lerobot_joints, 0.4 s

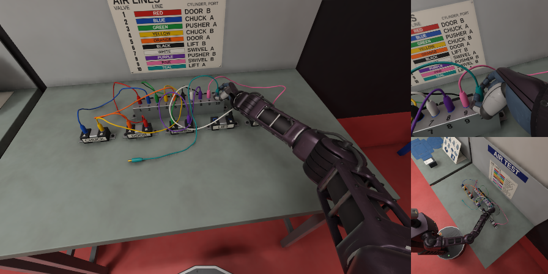R joints 63 23 -73 58 28 -15 102, 724 -39 74, 39 74 -54, 92 -37 15, 1, tips 19 30 89, 16 49 92, 6 38 53, -9 36 47, -18 35 42. Torso joints 672. Base. Head 0 50. Camera 126 -1 529, 64 0 -76, 0 -100 0
{"j1.pos": 63.1, "j2.pos": 23.1, "j3.pos": -73.3, "j4.pos": 57.8, "j5.pos": 28.5, "j6.pos": -14.7, "j7.pos": 101.7, "grip.pos": 1, "thumb_x.pos": 18.6, "thumb_y.pos": 29.8, "thumb_z.pos": 88.9, "index_x.pos": 15.6, "index_y.pos": 49.2, "index_z.pos": 91.9, "middle_x.pos": 5.8, "middle_y.pos": 37.8, "middle_z.pos": 52.9, "ring_x.pos": -8.8, "ring_y.pos": 36.4, "ring_z.pos": 47.3, "little_x.pos": -18.5, "little_y.pos": 35.2, "little_z.pos": 42.5, "t1.pos": 671.8, "forward.pos": 0.0, "left.pos": 0.0, "turn_left.pos": 0.0, "pan.pos": 0.0, "tilt.pos": 49.9}

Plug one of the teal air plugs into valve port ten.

{"j1.pos": 63.4, "j2.pos": 23.0, "j3.pos": -74.7, "j4.pos": 57.2, "j5.pos": 30.1, "j6.pos": -14.5, "j7.pos": 101.5, "grip.pos": 0, "thumb_x.pos": 17.5, "thumb_y.pos": 48.6, "thumb_z.pos": 77.5, "index_x.pos": 20.4, "index_y.pos": 27.7, "index_z.pos": 75.8, "middle_x.pos": 5.8, "middle_y.pos": 37.8, "middle_z.pos": 53.0, "ring_x.pos": -8.9, "ring_y.pos": 36.4, "ring_z.pos": 47.4, "little_x.pos": -18.1, "little_y.pos": 34.9, "little_z.pos": 42.6, "t1.pos": 671.1, "forward.pos": 0.0, "left.pos": 0.1, "turn_left.pos": 0.0, "pan.pos": 0.1, "tilt.pos": 50.0}
